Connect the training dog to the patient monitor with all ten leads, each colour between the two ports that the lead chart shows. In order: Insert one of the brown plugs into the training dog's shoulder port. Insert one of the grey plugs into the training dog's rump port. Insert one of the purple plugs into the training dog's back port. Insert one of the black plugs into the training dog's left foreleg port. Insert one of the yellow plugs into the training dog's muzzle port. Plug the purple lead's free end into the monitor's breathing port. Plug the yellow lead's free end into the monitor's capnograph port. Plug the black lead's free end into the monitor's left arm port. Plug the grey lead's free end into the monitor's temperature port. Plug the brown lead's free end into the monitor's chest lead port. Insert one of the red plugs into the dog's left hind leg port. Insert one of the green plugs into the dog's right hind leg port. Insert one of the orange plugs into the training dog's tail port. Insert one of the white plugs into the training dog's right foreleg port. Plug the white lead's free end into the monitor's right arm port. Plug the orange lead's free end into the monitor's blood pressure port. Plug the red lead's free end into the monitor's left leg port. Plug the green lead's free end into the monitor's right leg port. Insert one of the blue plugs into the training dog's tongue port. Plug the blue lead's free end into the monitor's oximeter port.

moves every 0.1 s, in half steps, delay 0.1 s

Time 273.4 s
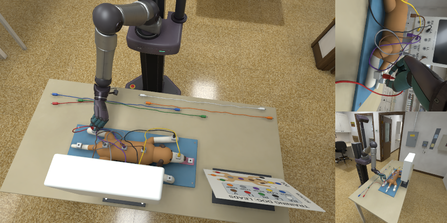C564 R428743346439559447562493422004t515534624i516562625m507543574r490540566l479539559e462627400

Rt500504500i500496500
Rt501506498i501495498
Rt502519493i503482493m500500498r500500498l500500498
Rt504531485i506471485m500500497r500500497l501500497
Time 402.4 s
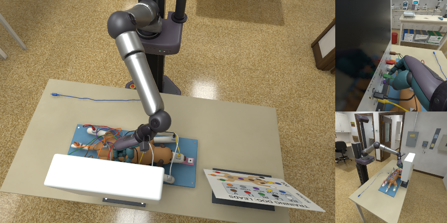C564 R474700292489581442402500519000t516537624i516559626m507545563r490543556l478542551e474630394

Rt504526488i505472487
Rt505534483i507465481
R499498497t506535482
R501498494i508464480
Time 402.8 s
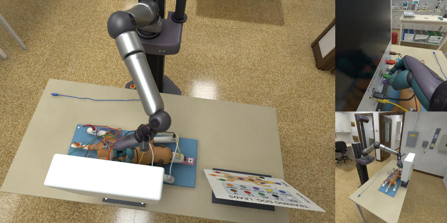C564 R474700292489581442402500519000t515537624i516559626m507545563r490543556l478542551e474630394

R503498490
R506500485
R508502482
R508502482
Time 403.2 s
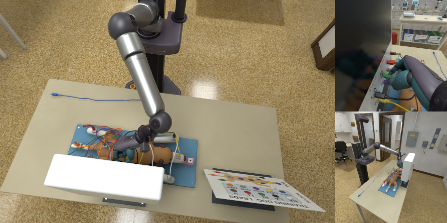C564 R474700291488581443402500519000t515538624i516559626m507545563r490543556l478542551e475631393

R505502482
R502502485t506533483
R498502487
R496502491
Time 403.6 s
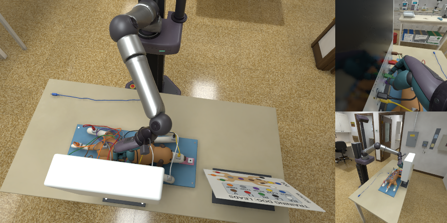C564 R474700289488581443402500520000t513539623i515560626m507545563r490543556l478542551e475632392

R495500493
hold
hold
R499500497
R499500502
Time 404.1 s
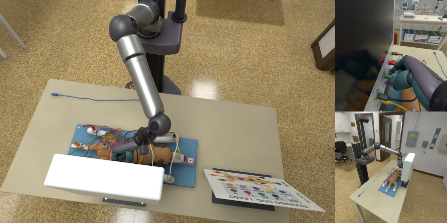C564 R474700289489581442402500519000t512539623i515560626m507545563r490543556l478542551e475632393

R499498506
R497498510
hold
R498498508t509533483
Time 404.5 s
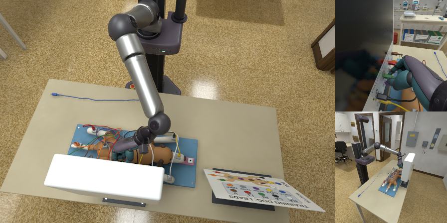C564 R474700289489581442402500519000t513538624i516559626m507545563r490543556l478542551e474631393

Rt507527487i506470485m500501499
hold
Rt507531485i507467483
Rt507534482i507464480
Rt503518493i503480492
Rt500499500i500501500
Rt500498500i500502500
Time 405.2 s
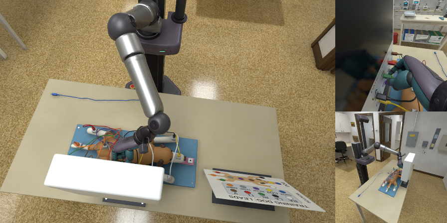C564 R474700290489581442402500518001t514537624i516559626m507546562r490543556l478542551e474630394

Rt500496500i500504500
Rt500492500i499507500m500499503r500499502l500499501
Rt501492500i500506499r500500504l500500503
Rt501495500i500503499m499499505r500499504l500499503
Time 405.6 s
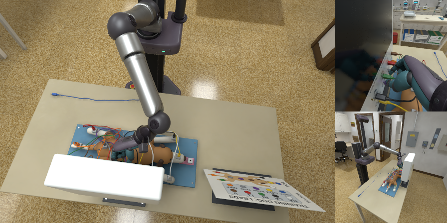C564 R473700290489581442402500519011t514529624i515566626m507545564r490542558l478541552e474630394

Rm499499508r500497504l501498506
R499490506m500498505r500498504
R499474513m500499504r500499505l500500503
R502458522i499499500m500500502l500500502
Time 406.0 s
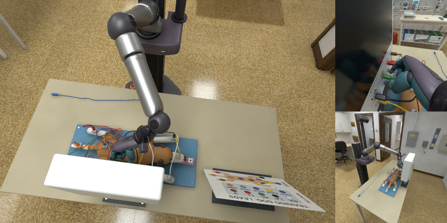C564 R474698291489581442402500519012t515528624i516567625m506543571r490540564l478540558e474629394

R502450529m500500502
R506444542m500500502r500500501
R511440559500498500500i500499500
R522464572500496500500m500501502
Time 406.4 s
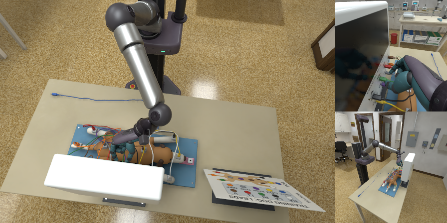C564 R475689298489581442402500518012t515528624i515566625m506543573r490540566l478540559e473622400

R537514573500494500500
R552554579500492500500
R557564591498492499500
R559554608497492501500
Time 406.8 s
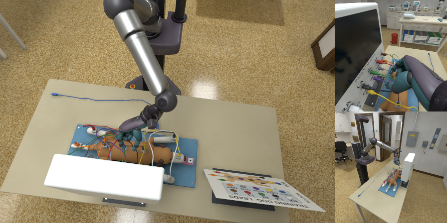C564 R482695309492580441401500514012t515528624i515566625m507543574r490540566l478540559e473616405

R557542621497492501500
R555538624500492500500e508468532
R555536624500492500500e510472528
R552542620500492500500e513480518
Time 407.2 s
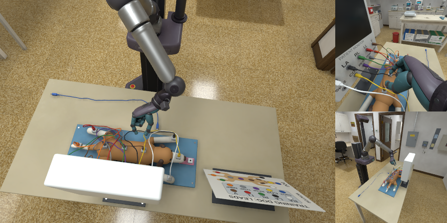C564 R492702329494579439400500510012t515528624i515566625m507543574r490540566l478540559e474610411

R550552617500492500500
R543570608500494500500
R535586597500496500500
R528600589500496500500
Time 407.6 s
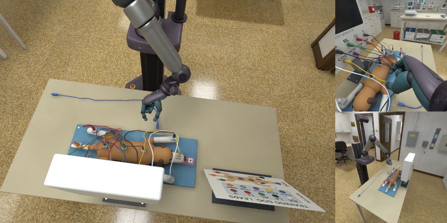C564 R500712347496579439400500506012t515528624i515566625m507543574r490540566l478540559e478610410

R524608584
R522610583500496500500
R523612582e540582428
R520616571
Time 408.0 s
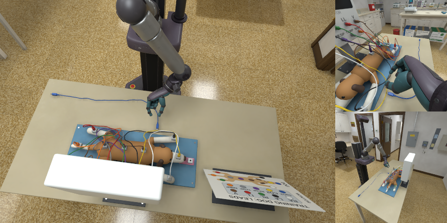C564 R504730360497579438400500504012t515528624i515566625m507543574r490540566l478540559e484620399

R516622550
R509618525500498500500
R503604506
R501576498
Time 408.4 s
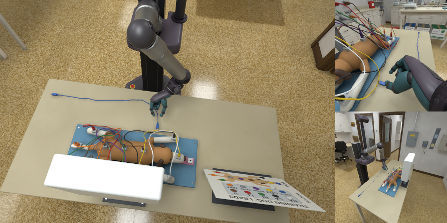C564 R506750366498579438400499503012t515528624i515566625m507543574r490540566l478540559e491637388

R498542499
hold
hold
hold
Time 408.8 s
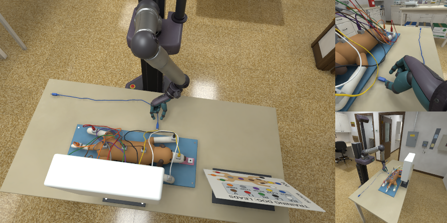C564 R506755365498579438400500503012t515528624i515566625m507543574r490540566l478540559e493642386

hold
R500514491501504498500
R502528480499508497500
R500534475
R499532477500504500500
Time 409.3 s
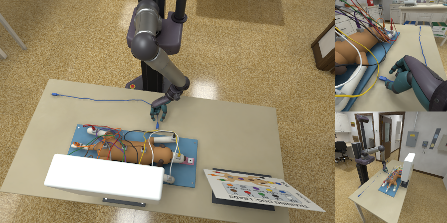C564 R507759363497579439400500506012t515528624i515566625m507543574r490540566l478540559e493645385

R497528480
R498524483
R498516487
hold
